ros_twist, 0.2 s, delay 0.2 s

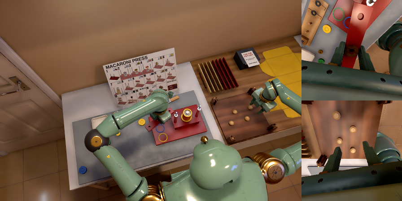R 385 -407 182, 0 0 -100, -97 -23 0, 50. L 441 106 249, -1 1 -100, -91 -41 0, 32. Base. Camera 75 193 1240, 43 -6 -90, -26 -96 -5

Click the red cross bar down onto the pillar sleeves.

right_twist: {linear: {x: 0.000, y: 0.000, z: 0.000}, angular: {x: 0.00, y: 0.00, z: 0.00}}
right_gripper: {position: 0.050}
left_twist: {linear: {x: 0.034, y: -0.234, z: 0.043}, angular: {x: 0.00, y: 0.00, z: -0.58}}
left_gripper: {position: 0.020}
cmd_vel: {linear: {x: 0.000, y: 0.000}, angular: {z: 0.00}}
